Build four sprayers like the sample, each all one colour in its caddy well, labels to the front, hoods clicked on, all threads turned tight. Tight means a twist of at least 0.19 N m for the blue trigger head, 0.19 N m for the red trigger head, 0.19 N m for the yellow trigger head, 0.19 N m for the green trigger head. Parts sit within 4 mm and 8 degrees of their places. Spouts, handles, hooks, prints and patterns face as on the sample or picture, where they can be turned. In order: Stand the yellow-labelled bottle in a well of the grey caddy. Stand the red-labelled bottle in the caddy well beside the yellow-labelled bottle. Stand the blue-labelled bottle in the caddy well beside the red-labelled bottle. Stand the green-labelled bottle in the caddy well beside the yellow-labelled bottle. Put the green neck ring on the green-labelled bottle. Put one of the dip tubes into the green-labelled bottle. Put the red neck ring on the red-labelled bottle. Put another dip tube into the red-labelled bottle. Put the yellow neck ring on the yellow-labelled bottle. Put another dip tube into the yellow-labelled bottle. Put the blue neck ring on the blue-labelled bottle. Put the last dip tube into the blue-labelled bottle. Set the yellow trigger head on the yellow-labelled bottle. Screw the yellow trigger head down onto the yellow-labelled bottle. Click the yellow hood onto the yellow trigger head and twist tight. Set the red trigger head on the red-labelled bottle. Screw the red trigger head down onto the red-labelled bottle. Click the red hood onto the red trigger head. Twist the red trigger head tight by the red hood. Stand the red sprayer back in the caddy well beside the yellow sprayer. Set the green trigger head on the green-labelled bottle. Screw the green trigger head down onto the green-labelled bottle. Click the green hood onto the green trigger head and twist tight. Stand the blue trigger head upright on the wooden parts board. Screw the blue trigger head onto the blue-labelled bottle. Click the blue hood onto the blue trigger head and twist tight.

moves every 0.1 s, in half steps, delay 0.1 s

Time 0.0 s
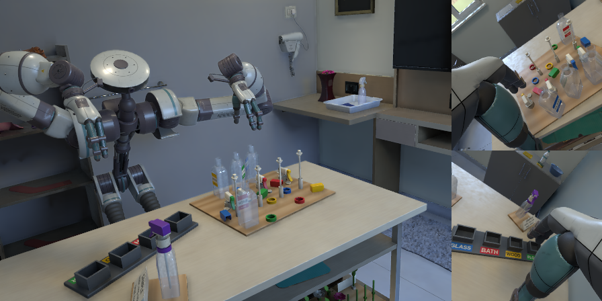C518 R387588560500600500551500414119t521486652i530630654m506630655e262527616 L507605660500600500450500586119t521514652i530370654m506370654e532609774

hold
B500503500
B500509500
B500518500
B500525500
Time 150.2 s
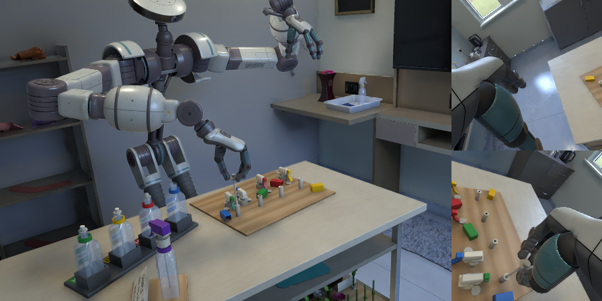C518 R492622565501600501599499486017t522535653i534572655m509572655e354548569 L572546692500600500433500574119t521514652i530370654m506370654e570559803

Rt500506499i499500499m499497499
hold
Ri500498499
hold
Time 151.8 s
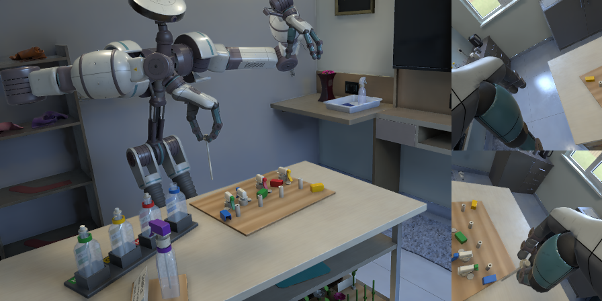C518 R470584560502600500596499471014t521537653i534571655m509570654e331537577 L572546692500600500433500574119t521514652i530370654m506370654e570558803

R395488475502522502500
R417500478500518502500
R440506482500512502500
R468506491500506502500
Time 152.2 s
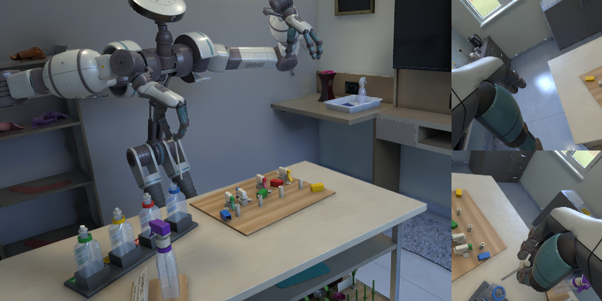C518 R448581555502600501590499456013t521537653i534571655m509570655e312540588 L572546692500600500433500574119t522514652i530370654m506370654e570559803

Rt500504499i500498499m500498499
hold
hold
hold
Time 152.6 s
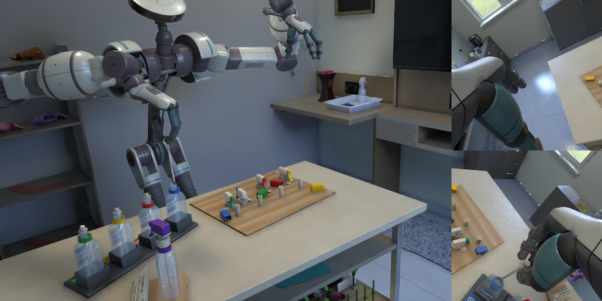C518 R443582554501600501588499453014t521537653i534571654m509570654e309540590 L572546692500600500433500574119t521514652i530370654m506370654e570558803

R498502500
R496504502
R496506504
R496506506
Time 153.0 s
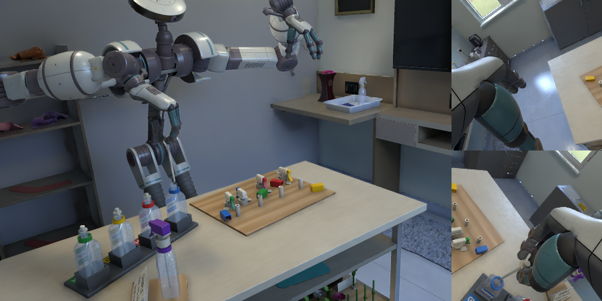C518 R443582554501600501588500453014t521537653i534571654m509570654e309540590 L572546692500600500433500574119t521514652i530370654m506370654e570558803

R494508506
R496510504
R498512500
R500510500
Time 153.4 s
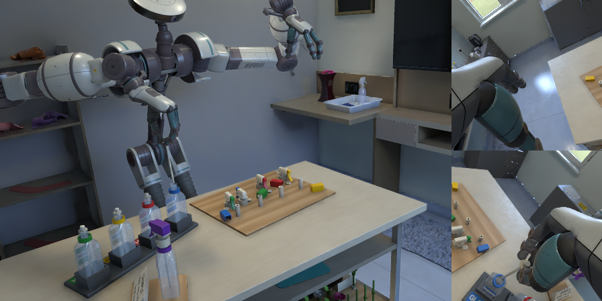C518 R442584555501600500588500453014t521537653i534571654m509570654e308541591 L572546692500600500433500574119t521514652i530370654m506370654e570559803

R500506500
hold
hold
R500512500
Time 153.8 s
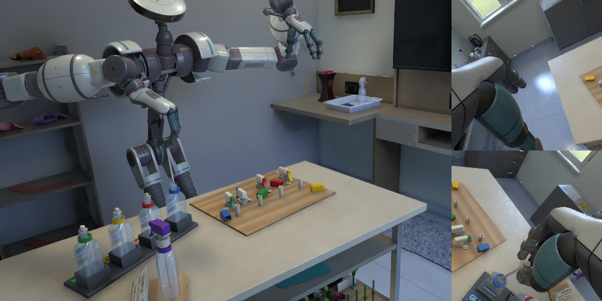C518 R442585555501600501588500453014t521537653i534571654m509570654e308541591 L572546692500600500433500574119t521514652i530370654m506370654e570558803

R502528498
R504554498
R506574498500500498500
R504590498
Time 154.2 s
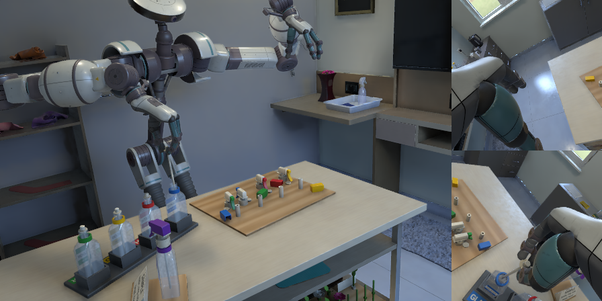C518 R443593555501600501588500453014t521537653i534571654m509570654e308542591 L572546692500600500433500574119t521514652i530370654m506370654e570558803

R502592496
R502584496t501506499
R502568496m500497499e510502492
R502548498t501507499
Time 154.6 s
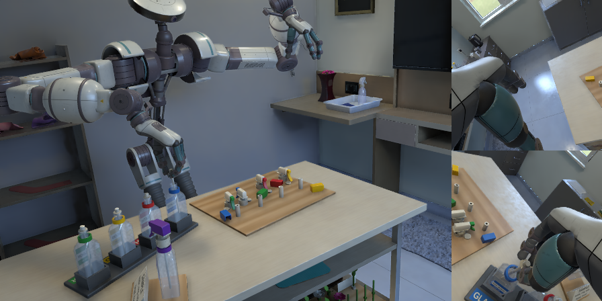C518 R444611554501600501588499453014t521537653i534571654m509570654e309545590 L572546692500600500433500574119t521514652i530370654m506370654e570559803

R502532498t501504499m500498499
R500518500
R500506500
Rt500505499
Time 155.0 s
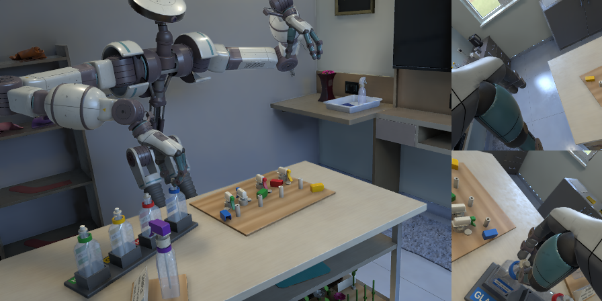C518 R444617554501600501588499453014t522537653i534571654m509570654e310545590 L572546692500600500433500574119t521514652i530370654m506370654e570559803

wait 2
Rt500504499
Rt500501500i500499500m500499500
Rt500499500i500501500m500501500
hold
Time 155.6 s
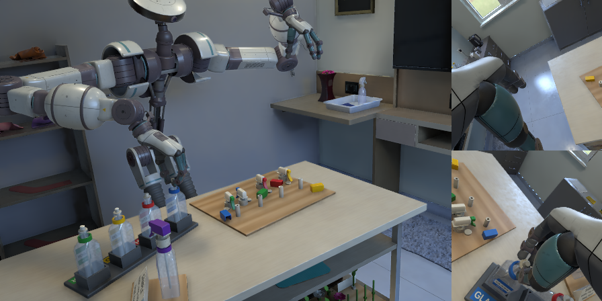C518 R444617554501600501588499453014t522537653i534571654m509570655e310545590 L572546692500600500433500574119t521514652i530370654m506370654e570559803

R500500500500498500500t500499500i500501500m500501500
R500496500t500499500i500502500m500501500
R500474500t500497500i500503500m500503500
R502450502t500494500i500509500m500509500
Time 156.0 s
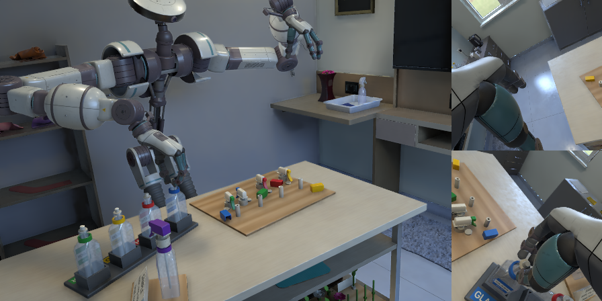C518 R444617554501600501589499454017t522535654i534573654m509572655e310545590 L572546692500600500433500574119t521514652i530370654m506370654e570559803

R514432512500494500500t500492500i500512500m500513500
R533430527500488502500t500495500m500511500
R561444548500480500500t500499500
R584468566500472500500t500501500
